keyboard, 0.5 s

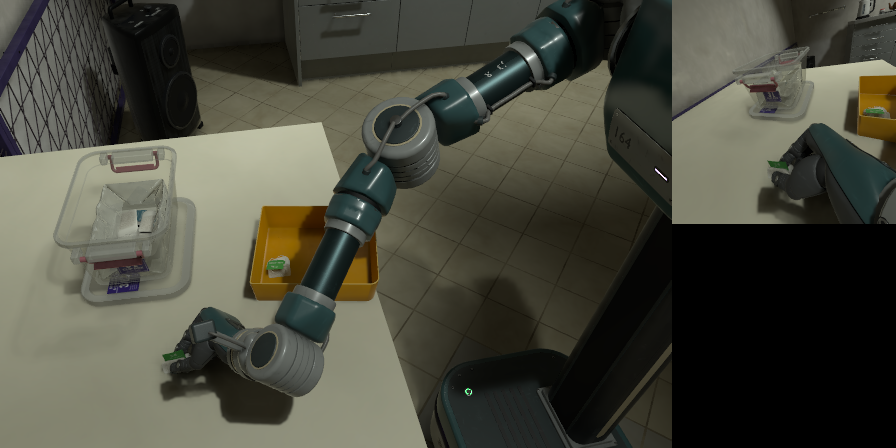R -229 665 405, -72 68 -13, -18 0 98, 0, tips 16 35 125, 16 52 126, 6 44 69, -10 40 61, -21 40 54. Camera 1432, 0 69 72, 100 0 0

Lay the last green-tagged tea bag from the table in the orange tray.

> d14 r52 w21 thumb 0 -6 2 index -1 5 2 middle 0 0 -1 ring -1 2 -1 little -1 1 0
